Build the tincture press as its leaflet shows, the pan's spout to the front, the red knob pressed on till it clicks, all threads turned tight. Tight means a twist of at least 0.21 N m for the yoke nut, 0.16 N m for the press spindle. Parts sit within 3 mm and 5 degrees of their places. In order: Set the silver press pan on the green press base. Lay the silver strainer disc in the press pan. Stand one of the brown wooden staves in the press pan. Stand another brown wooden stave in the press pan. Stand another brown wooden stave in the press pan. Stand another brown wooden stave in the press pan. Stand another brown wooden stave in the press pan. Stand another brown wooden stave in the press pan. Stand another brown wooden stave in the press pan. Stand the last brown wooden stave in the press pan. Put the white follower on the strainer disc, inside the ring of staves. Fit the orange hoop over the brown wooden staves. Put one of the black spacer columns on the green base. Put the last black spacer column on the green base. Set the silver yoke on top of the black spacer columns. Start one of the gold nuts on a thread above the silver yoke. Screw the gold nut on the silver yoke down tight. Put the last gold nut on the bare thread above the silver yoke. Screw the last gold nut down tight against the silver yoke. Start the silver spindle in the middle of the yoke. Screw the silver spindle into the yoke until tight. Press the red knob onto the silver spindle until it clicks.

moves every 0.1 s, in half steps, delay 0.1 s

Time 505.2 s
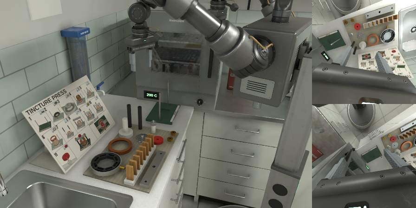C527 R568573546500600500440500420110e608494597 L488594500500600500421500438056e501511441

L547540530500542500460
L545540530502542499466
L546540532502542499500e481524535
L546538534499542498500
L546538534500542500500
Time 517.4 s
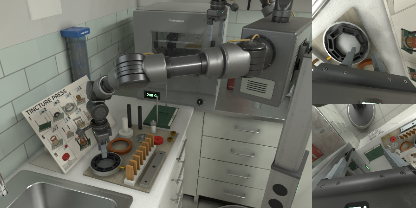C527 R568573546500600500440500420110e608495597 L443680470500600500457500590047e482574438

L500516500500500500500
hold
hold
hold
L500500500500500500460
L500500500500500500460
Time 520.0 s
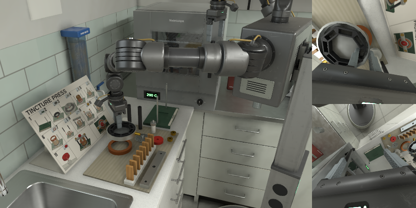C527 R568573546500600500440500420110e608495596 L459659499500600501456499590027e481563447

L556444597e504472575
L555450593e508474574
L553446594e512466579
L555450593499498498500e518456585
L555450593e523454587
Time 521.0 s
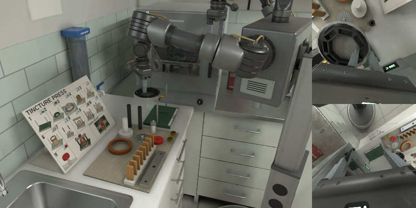C527 R568573546500600500440500420110e608495596 L485638546500600500455500589027e489549486

L558496602e558492600
L557498598e561502599
L554504589
L542522570
L527546545
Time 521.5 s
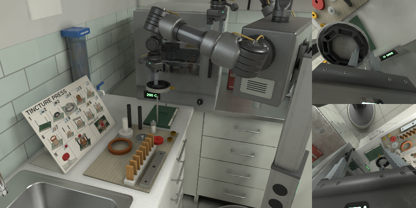C527 R568573546500600500440500420110e608494596 L499639570500600500454500589027e503549510

L513578523
L506600511
L504616505
L504614505
L506604504
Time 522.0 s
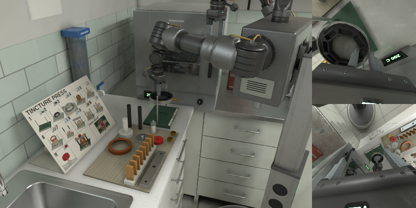C527 R568573546500600500440500420110e608494597 L502661576500600501454500589027e508563519

L503586503498498501500
L503566501
L501544497
L501520497
hold
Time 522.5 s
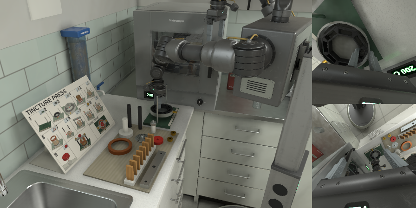C527 R568573546500600500440500420110e608494597 L503679577500600500453500588027e513579523

hold
hold
hold
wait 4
L503506497
L506514498
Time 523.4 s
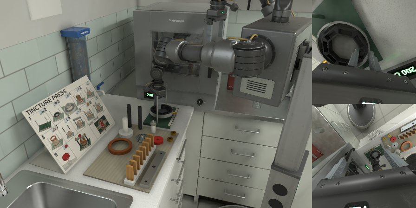C527 R568573546500600500440500420110e608494597 L502679576500600500453500588027e513580523

L506520498
L504516499
L501510497
hold
hold
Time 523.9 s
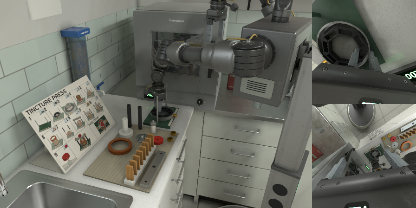C527 R568573546500600500440500420110e608494597 L503683576500600500453500588027e514583523

L502500499500500500516
hold
hold
hold
L500496500500500500488
L497476499
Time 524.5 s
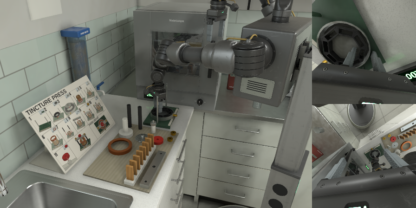C527 R568573546500600500440500420110e608494597 L503683576500600500453500588043e514583523

L494452496
L481430483
L466418465
L456416444
L452422426
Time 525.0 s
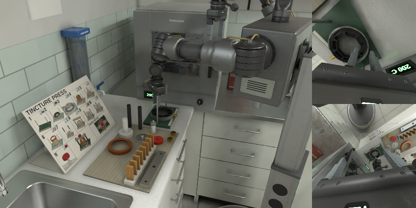C527 R568573546500600500440500420110e608495597 L500672573500600500453500588032e508574518

L455432412
L460442402e441444407
L469450396e447446402
L471454391
L479460389
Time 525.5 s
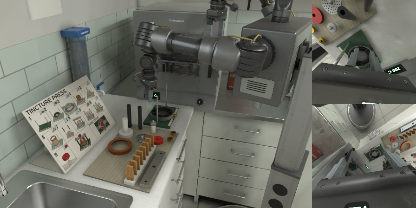C527 R568573546500600500440500420110e608495597 L490655552500600501453499588032e492559497

L480468386499498498500
L483482383
L487498388
L491518405
L493540428
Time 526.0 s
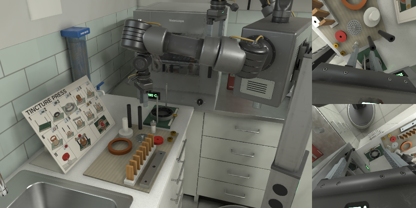C527 R568573545500600500440500420110e608495597 L485649522500600501452499588032e483554465

L496572453e492540471
L497596469
L500602477
L500590481
L499566485
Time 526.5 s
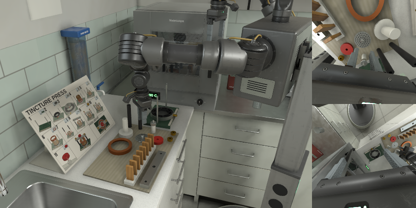C527 R568573546500600500440500420110e608494597 L484667512501600500452500588032e481564461

L500546487
L500522494
hold
L501500502
hold
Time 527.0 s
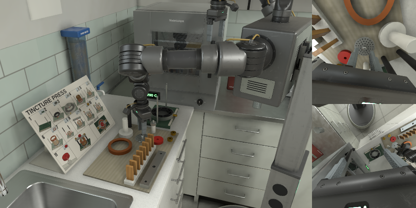C527 R568573545500600500440500420110e608494597 L484677510500600500452500588032e481571460

hold
hold
L502520499
L503540501
L503548501
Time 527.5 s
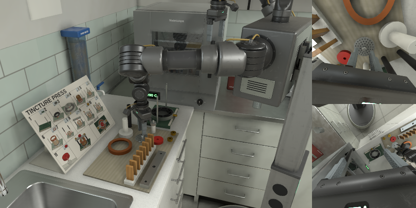C527 R568573546500600500440500420110e608494597 L484679510500600500452500588032e481572461

L499536503
L500522500
Le501500508
hold
hold
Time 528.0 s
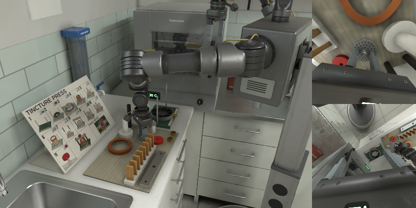C527 R568573546500600500440500420110e608494597 L484686510500600500452500588032e482577463

hold
L500500500500500500468
hold
L500500500
hold
hold
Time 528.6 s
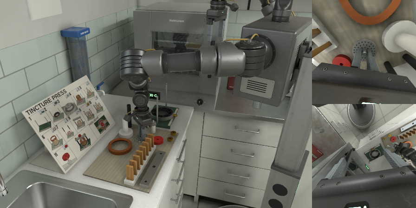C527 R568573546500600500440500420110e607494597 L484686510500600500452500588013e482577463

hold
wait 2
L503478501
L505452502
L513420506
L526406508
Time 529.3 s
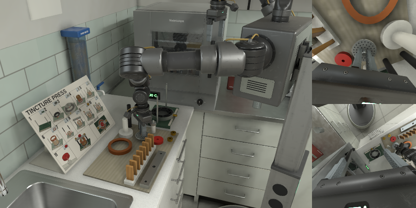C527 R568573546500600500440500420110e607494597 L485680510500600500452500588013e482574462

L543412512
L556432520
L576458534e506470545
L590478548
L594488566500502500500
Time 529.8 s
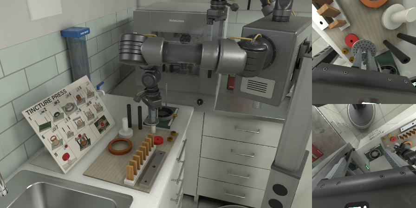C527 R568573545500600500440500420110e607494597 L498663516500600500452500588013e482563464

L586494577
L565494591500502500500
L547500600e538504605
L524508608e543504601
L504516611
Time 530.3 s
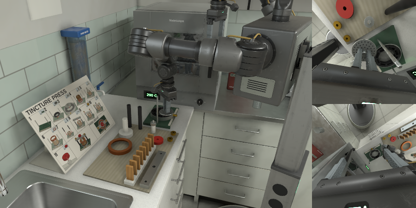C527 R568573546500600500440500420110e607494597 L515662537500600500453500588013e488564488

L484524610500502500500
L475532602
L471540583
L474544565
L482540538503500501500
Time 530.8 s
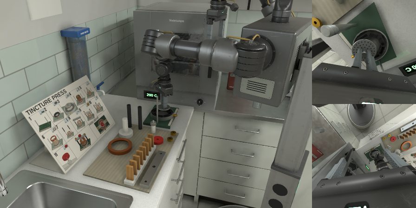C527 R568573546500600500440500420110e608495596 L511670561501600499454501589013e499569508

L490532519
L494518506
hold
hold
L499500498
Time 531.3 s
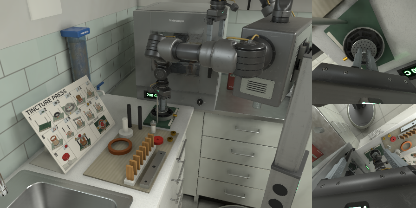C527 R568573546500600500440500420110e608495596 L509675565500600500454500589013e503575513

hold
hold
L499506498
L501514497
L502520499
L502518499
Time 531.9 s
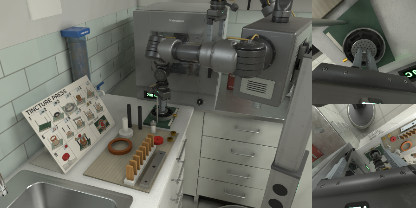C527 R568573546500600500440500420110e608495597 L509677565500600500454500589013e503576512

L502516499
L502514499
L500514500
hold
hold
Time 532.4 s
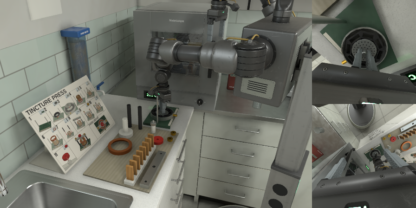C527 R569573546500600500440500420110e608495597 L509681565500600500454500589013e504578513

hold
hold
L501498497
L501502497
L499510498
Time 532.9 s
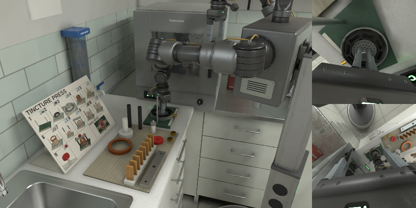C527 R568573546500600500440500420110e608495597 L509681565500600500454500589013e503579513

L499514498500500500515
hold
hold
hold
hold
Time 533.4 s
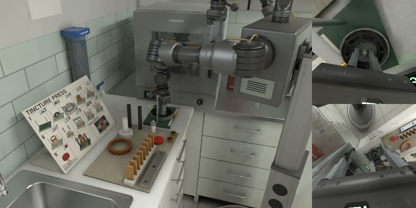C527 R568573546500600500440500420110e608495597 L509683565500600501454500589028e504580513

hold
L500488500500500500518
L500464500
L503440490500498500500
L508426476500494500500e475440477
L516428451500486500500
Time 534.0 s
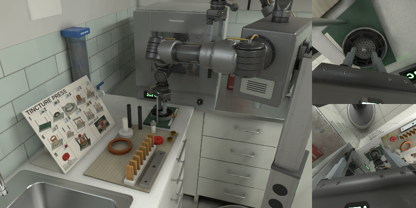C527 R568573546500600500440500420110e608495597 L509675564500600500453500588046e501573510

L523438428500480500500
L525456404499474498500
L520468391499472498500
L513480383497470499500
L506490381497468499500
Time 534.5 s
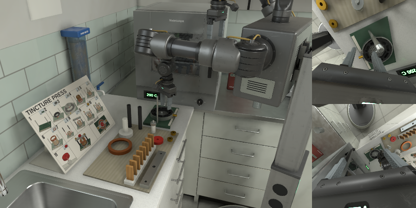C527 R568573546500600500440500420110e608495597 L514663546500600501439499580046e492566496

L495498381497468499500e462500401
L484502380499468498500e467500393
L472502382500468500500e471494385
L462502384500468500500
L452500390500470500500
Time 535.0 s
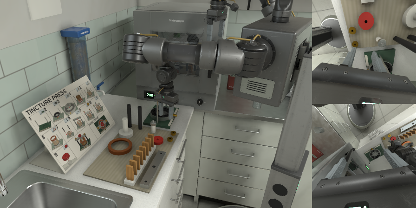C527 R568573546500600500440500420110e608495597 L512662517500600501420500560046e483565471

L444500397497470499500
L443500412497472499500
L449502429498476501500
L460502449500484500500
L470502464500488500500
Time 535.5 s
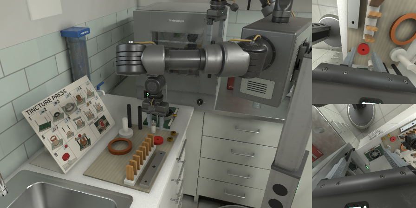C527 R568573545500600500440500420110e608495597 L499662494500600500408500539046e482566443

L482500479
hold
hold
hold
hold
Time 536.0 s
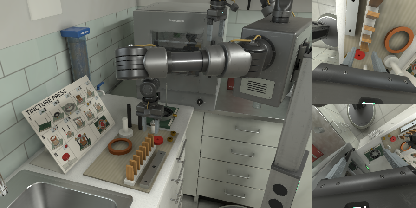C527 R568573546500600500440500420110e608495597 L495662488500600500406500534046e483566436

L500500500
L500512500e499498509
L501534502e497514514
L501546502
L500548500
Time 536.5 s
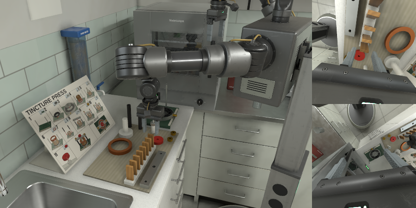C527 R568573545500600500440500420110e608494597 L495665489500600500406500534046e482566437

L500532500
L500518500
hold
hold
hold
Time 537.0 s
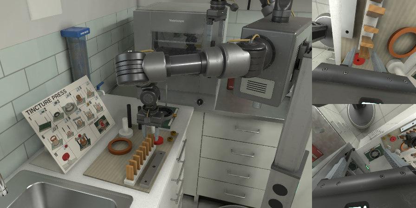C527 R568573546500600500440500420110e608494597 L495672489500600500406500534046e482571438

L500498500500500500460
L500500500500500500460
L500500500500500500460
L500500500500500500467
hold
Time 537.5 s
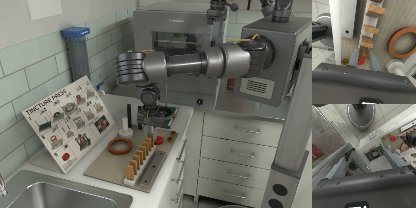C527 R568573546500600500440500420110e608494597 L495672489500600500406500534027e482571438

hold
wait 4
L502474499
L503450501
L506432506
L516434515
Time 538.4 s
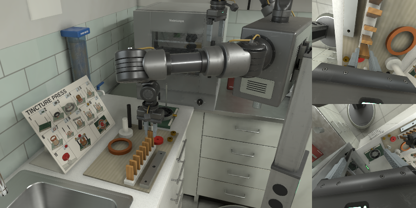C527 R568573546500600500440500420110e608495597 L495664489500600500406500534027e482567437

L531450533500498500500
L546470551e495480568
L553486564e493486586
L554492568e498492594
L555494569500498500500e500492594
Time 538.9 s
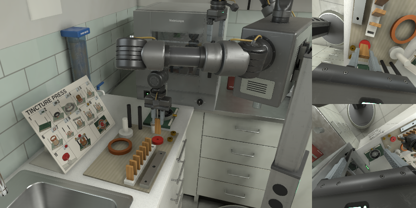C527 R568573546500600500440500420110e608495596 L504657499500600500406500534027e481562447

L552496568
L547490572
L544492574
L538492576499498498500
L533494579
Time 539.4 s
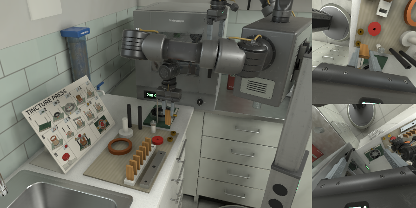C527 R568573545500600500440500420110e608494596 L516655517500600500405500533027e483561471

L523494581
L513492583
L498492584503498501500
L485492582e524490553
L468494577e523490547
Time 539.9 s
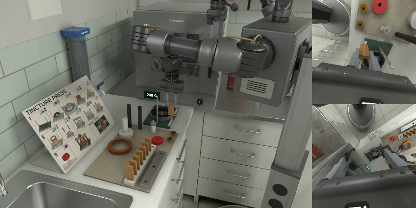C527 R568573546500600500440500420110e608495596 L519654537500600500405500531027e489561489

L453492570
L443496561500498500500
L442504551
L455528533
L473548518
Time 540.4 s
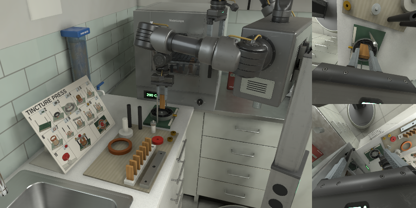C527 R568573546500600500440500420110e608495596 L508653553501600499405501530027e493560498

L489554506
L498544501
L500524500
L500508500
hold
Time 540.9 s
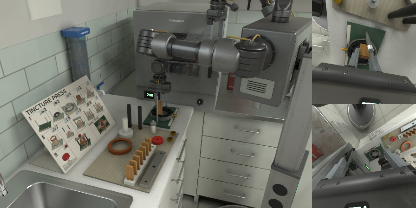C527 R568573546500600500440500420110e608495596 L505663554500600500405500530027e494567501

hold
L502510499
L502518499500498500500
L502522499
L500520500
hold
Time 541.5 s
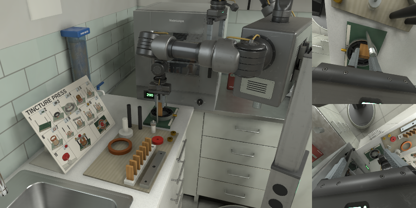C527 R568573546500600500440500420110e608495597 L505666554500600500404500529027e494569501

hold
L500500500
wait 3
L500508500
L500514500500500500513
L502514499e503502503
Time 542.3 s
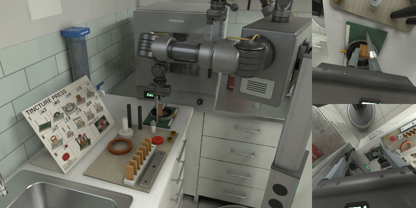C527 R568573546500600500440500420110e608495597 L505668554500600500404500529027e494571501

hold
hold
L500496500
L500476500
L499450498500500500506
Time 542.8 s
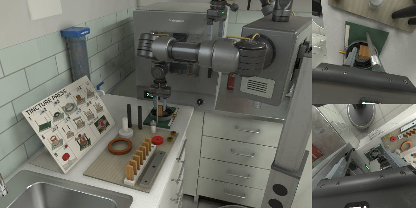C527 R568573546500600500440500420110e607494597 L506670554500600500404500529040e495571502

L498422494
L498404488
L497394480e492420473
L496398472500502500500e497404467
L493420456e492420454
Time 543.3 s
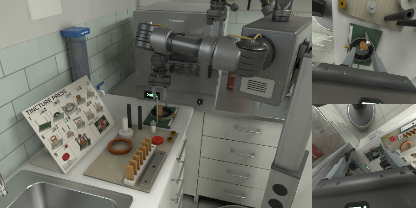C527 R568573546500600500440500420110e608495597 L505649551500600500404500529046e493553496

L490448438e483450440
L484482414e471480421
L480504397499502498500
L477524389
L479534390
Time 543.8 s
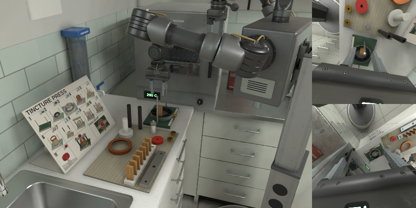C527 R568573546500600500440500420110e608495597 L502640535500600501405500531046e488547481

L480540392498502501500
L483542395
L482542396500502500500
L481542394500502500500
L480542392
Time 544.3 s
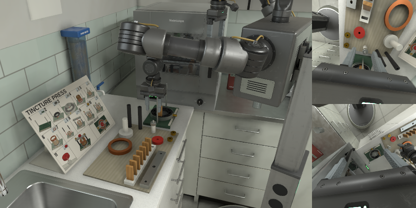C527 R568573546500600500440500420110e608495597 L497650509500600500405500532046e482554456

L481540396500502500500
L484538408500502500500
L487534424
L490528448498502501500
L495522468
